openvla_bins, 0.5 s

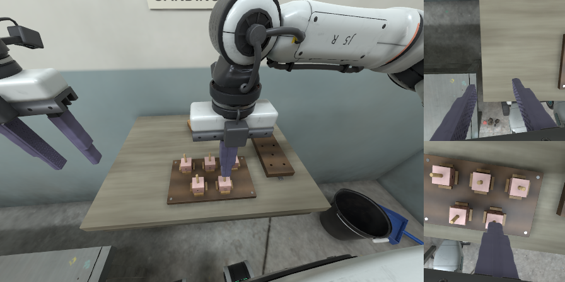R 33 67 330, 1 72 69, 100 -6 5, 0. L -280 38 292, 0 72 69, 98 -14 15, 57. Base. Head -12 44. Camera 368, 0 -72 -69

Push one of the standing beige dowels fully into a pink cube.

128 113 113 128 128 128 40 128 128 128 128 128 128 114 128 128 128 128 128
